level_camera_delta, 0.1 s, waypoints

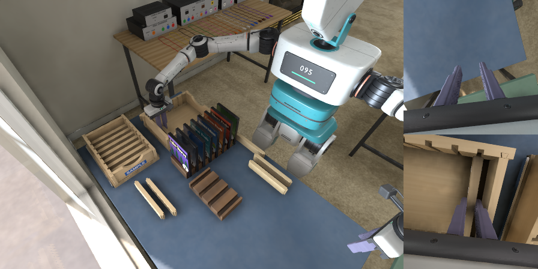R -208 878 786, 0 100 0, -75 0 -66, 17. L 432 684 180, -7 99 11, 87 0 50, 38. Base. Camera 1693, -1 77 64, 100 1 0

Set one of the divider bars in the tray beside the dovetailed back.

R499505501500500500483 L498499500500500500500 B500500500
